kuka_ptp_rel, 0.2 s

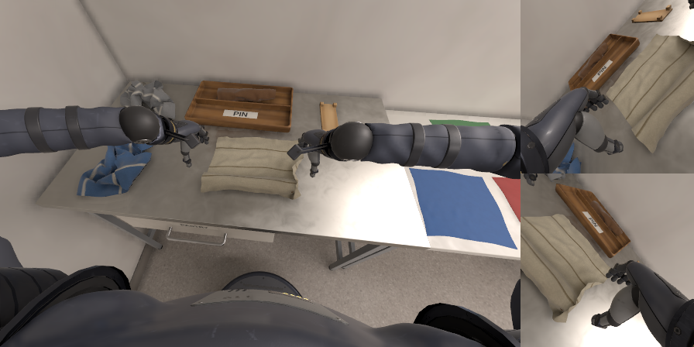R joints 85 43 -102 123 41 -67 75, 486 -97 988, 2 -2 -100, 95 30 1, 80, tips 15 0 124, 21 94 125, 4 94 125, -12 95 122, -28 95 107. L joints 97 65 -115 124 48 -51 61, 487 237 987, -1 2 -100, -97 25 1, 80, tips 15 1 125, 21 -94 125, 4 -94 125, -13 -95 121, -27 -93 107. Torso joints 768. Base. Head 6 57. Camera 120 7 1466, 54 5 -84, 10 -100 0

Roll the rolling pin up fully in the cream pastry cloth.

R: PTP_REL {A1 -0.61, A2 -1.72, A3 1.05, A4 -1.46, A5 0.38, A6 -2.15, A7 3.66}
R: GRIP(79.7)
L: PTP_REL {A1 -0.32, A2 0.13, A3 0.55, A4 -0.99, A5 0.45, A6 0.45, A7 0.45}
L: GRIP(80.4)
